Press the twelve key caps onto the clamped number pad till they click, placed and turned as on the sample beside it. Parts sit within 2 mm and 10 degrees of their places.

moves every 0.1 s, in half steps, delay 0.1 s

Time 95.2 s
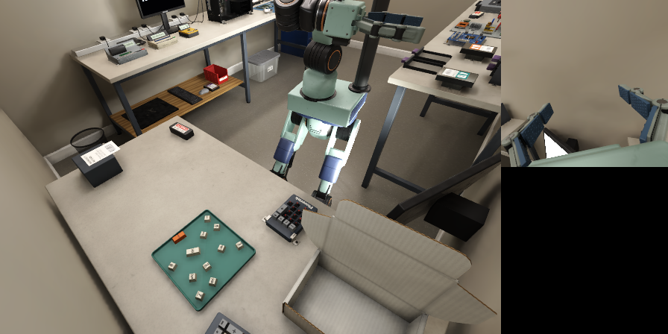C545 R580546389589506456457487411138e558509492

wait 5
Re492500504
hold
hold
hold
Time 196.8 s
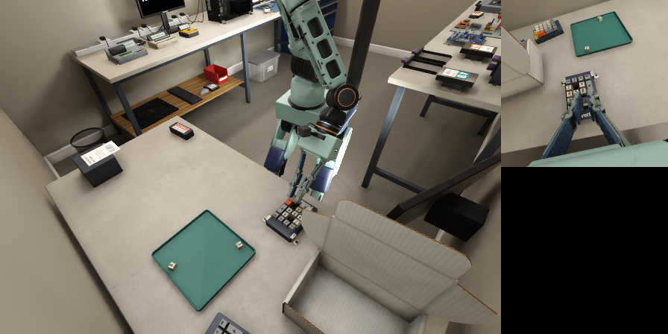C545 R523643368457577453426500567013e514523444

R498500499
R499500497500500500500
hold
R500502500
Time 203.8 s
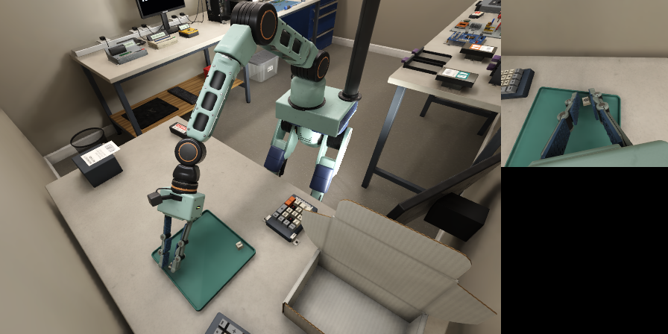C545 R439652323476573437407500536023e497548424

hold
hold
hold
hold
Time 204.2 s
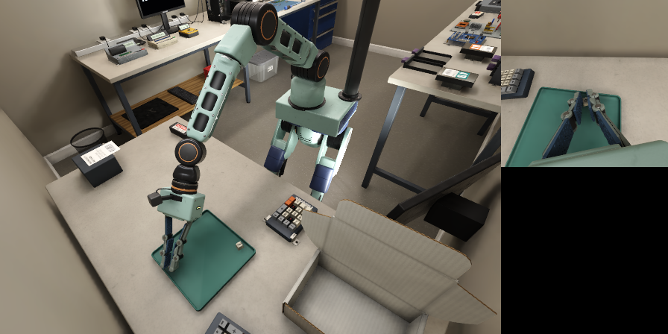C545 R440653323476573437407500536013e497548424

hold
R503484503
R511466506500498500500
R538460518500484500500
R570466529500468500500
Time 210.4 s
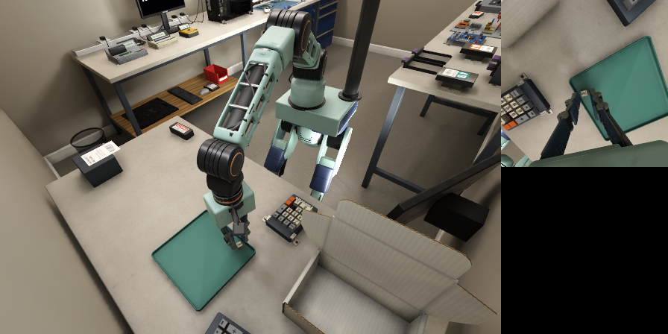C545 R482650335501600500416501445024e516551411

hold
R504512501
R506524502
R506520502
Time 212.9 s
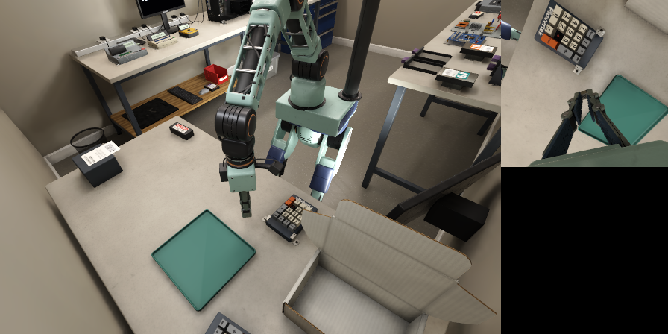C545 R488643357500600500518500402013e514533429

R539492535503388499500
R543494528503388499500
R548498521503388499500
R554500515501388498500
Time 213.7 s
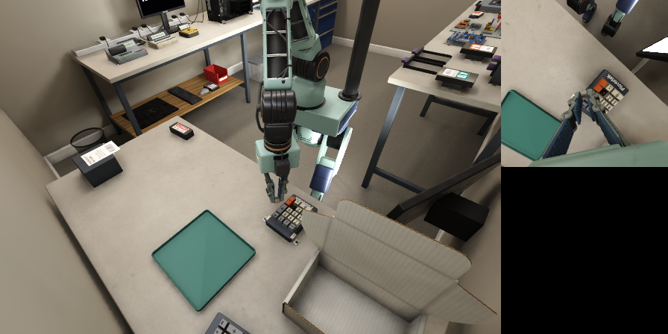C545 R510642365499600500595501531013e513526440

R550510490501428498500
R535512491499452497500
R519508494499474497500
hold
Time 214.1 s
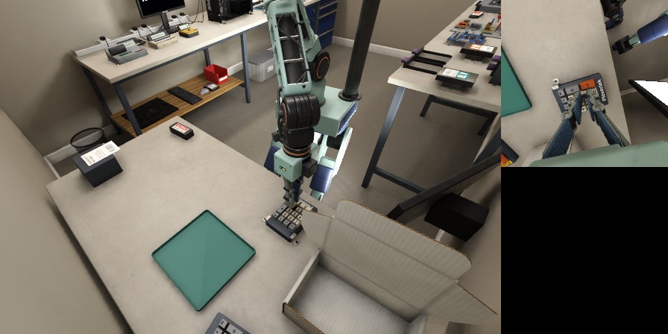C545 R520644363500600500569500572013e512527438

R500500500500500500500
hold
R500502500
R501514503
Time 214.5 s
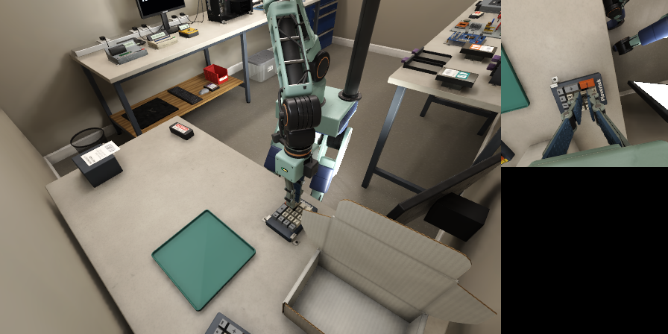C545 R521644363500600500568500573013e512528437

R503526503
R502522501
R500510500
hold
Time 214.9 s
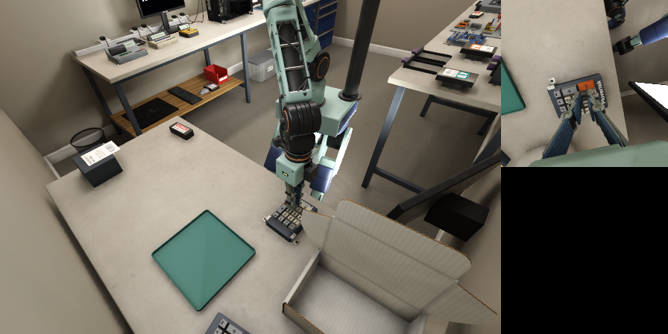C545 R521648364500600500568500573013e511529436

R500504500500500500510
R500504500500500500506
hold
hold
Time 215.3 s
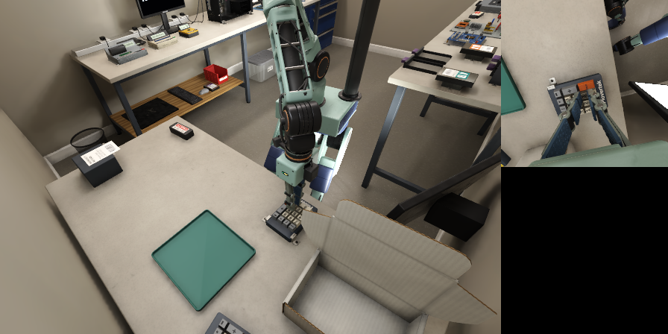C545 R521648364500600500568500573019e511529436

hold
R500500500
R500496500
hold
R499496502
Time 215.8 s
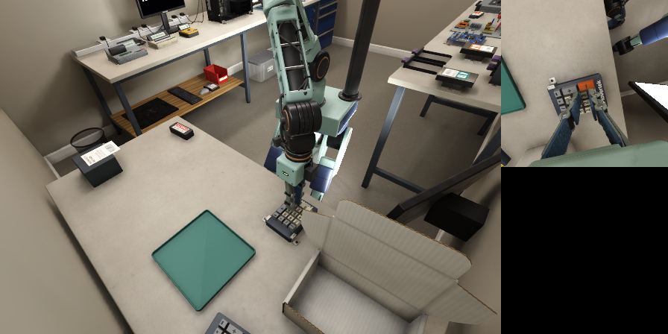C545 R521648364500600500568500573020e511529436

hold
hold
R500500500500500500481
hold
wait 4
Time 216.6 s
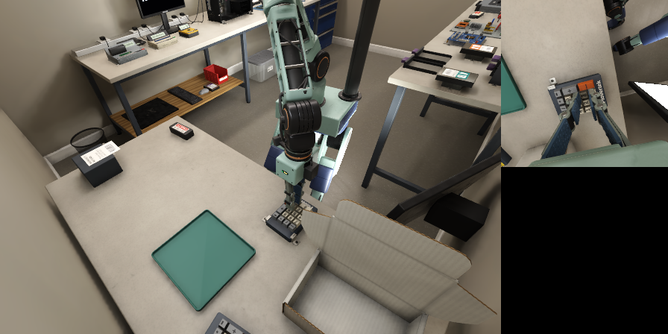C545 R521647364500600500568500573020e511528436

hold
hold
R500502500
R499506497
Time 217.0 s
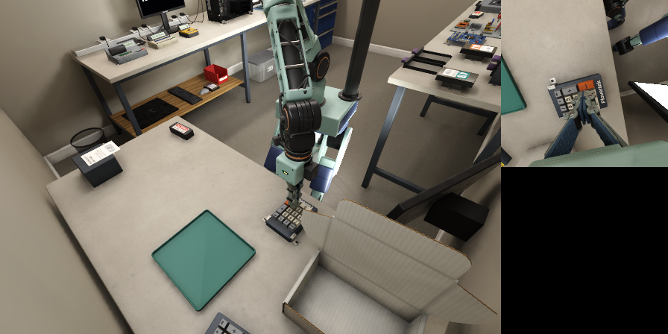C545 R521647364500600500568500573000e511528436

R499510497
R501514498
R500516500
R500518500
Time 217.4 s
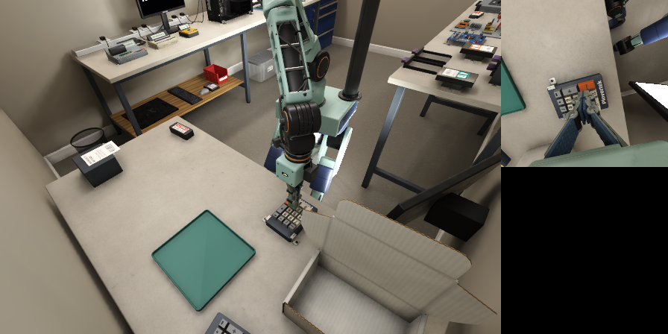C545 R521649363500600500568500573000e511529436

hold
hold
R500496500
R502476501502496501540
R516460508510476514540
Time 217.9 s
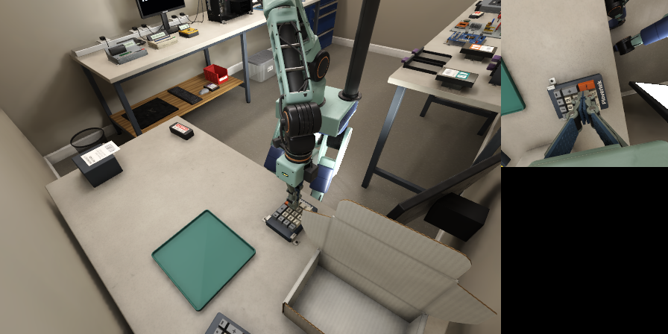C545 R521648363500600500568500573000e511529436

R531454515520454528540
R546448519523434542540e562488482
R552442527522422550540
R551444531515424554540
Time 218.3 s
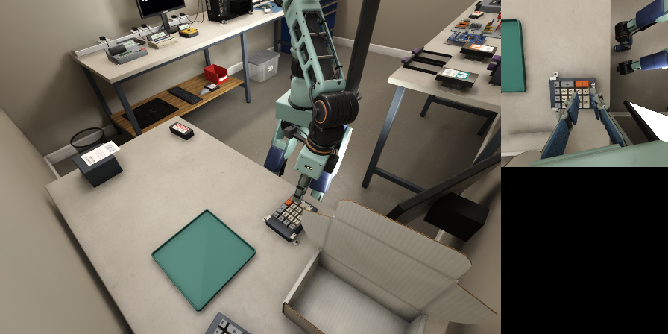C545 R527639366480598509541500591033e520526434

R548448528507430551533
R536460523501446539500
R524474517500464525500
R510488508500482513500
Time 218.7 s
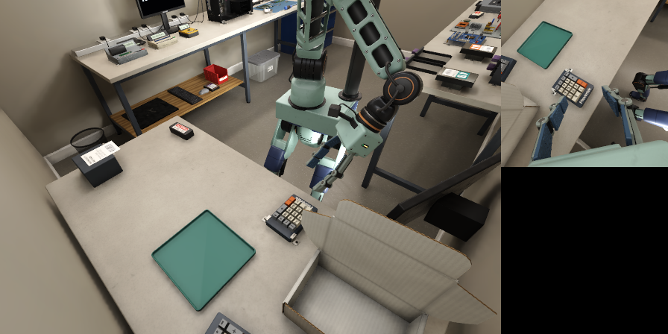C545 R537628372445583494491500600081e536521438

hold
hold
hold
R500502500500500500500
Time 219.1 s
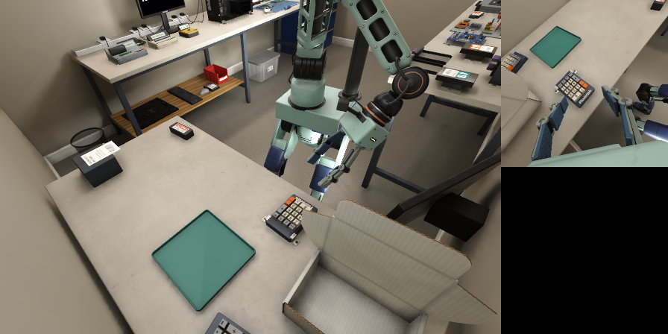C545 R538626373440580490483500598081e538520440

hold
hold
hold
hold
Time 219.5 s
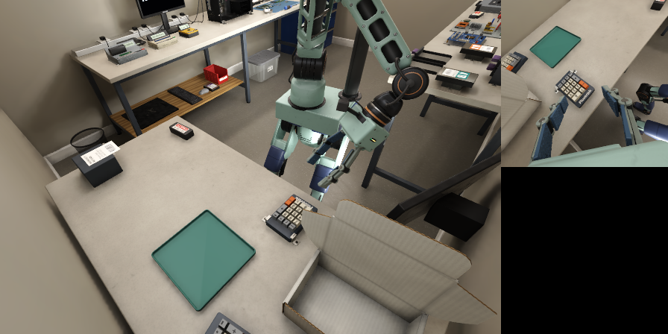C545 R538626373440580489483500598081e538520439

hold
hold
hold
hold
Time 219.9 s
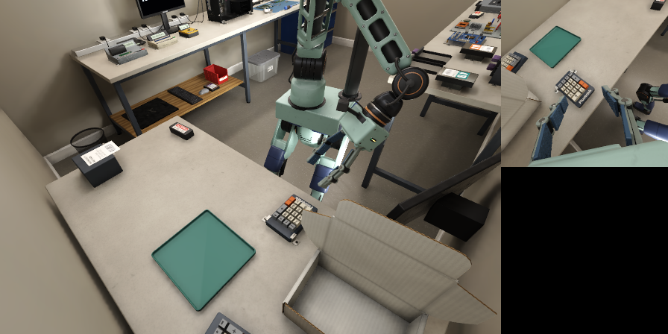C545 R538626373440580490483500598081e538520439

hold
hold
hold
hold
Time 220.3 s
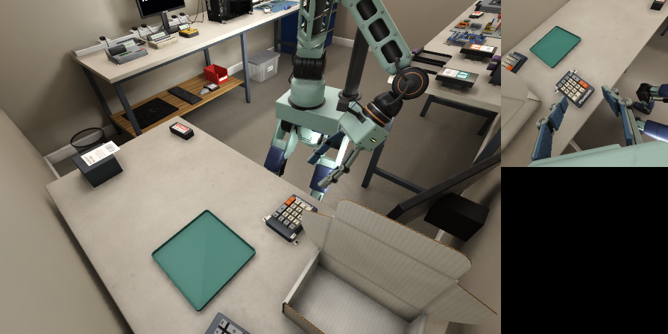C545 R538626373440580490483500598081e538520439

done
